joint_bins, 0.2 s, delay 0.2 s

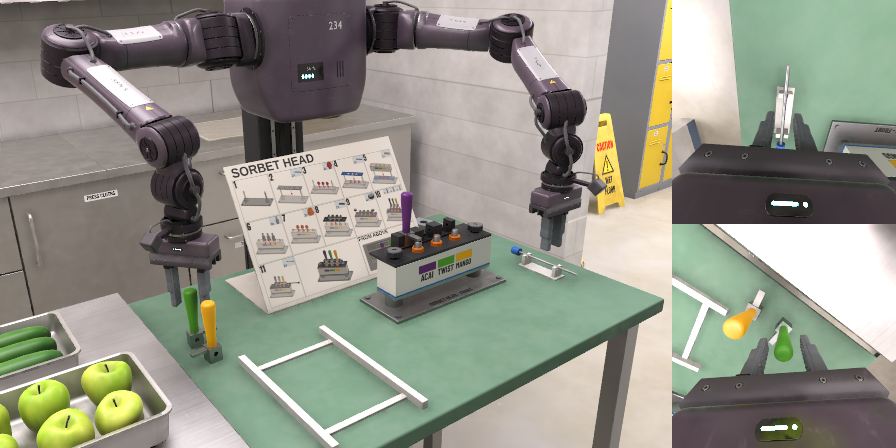R joints 104 84 -129 104 -66 -5 -22, 369 -446 90, 0 0 -100, -76 -65 0, 44. L joints 87 38 -113 69 -65 7 -57, 561 288 74, 0 0 -100, 0 -100 0, 26. Torso joints 854. Base. Camera 1337 -796 604, -77 53 -36, 57 82 -2

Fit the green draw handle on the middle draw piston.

128 128 128 128 128 128 128 22 128 128 128 128 128 128 128 60 128 128 128 128
